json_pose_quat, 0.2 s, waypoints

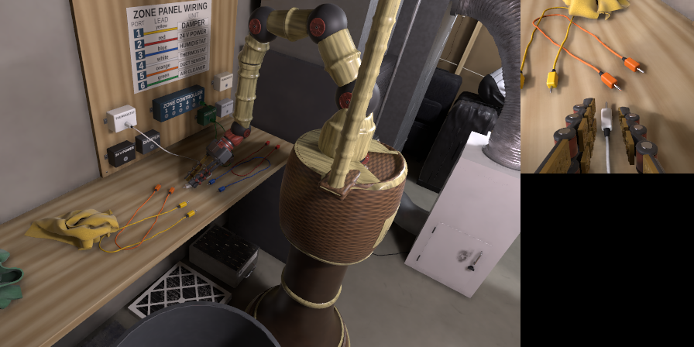R 529 169 892, 23 76 -60, 96 -29 0, 28. Base. Camera -228 1006 1738, 39 -72 -58, -83 -55 12
{"arm": {"position": [0.529, 0.169, 0.892], "rotation": [0.265, -0.718, -0.534, -0.360], "gripper": 0.028}, "base": [0.000, 0.000, 0.000]}

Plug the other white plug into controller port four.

{"arm": {"position": [0.528, 0.169, 0.889], "rotation": [0.264, -0.719, -0.533, -0.360]}}
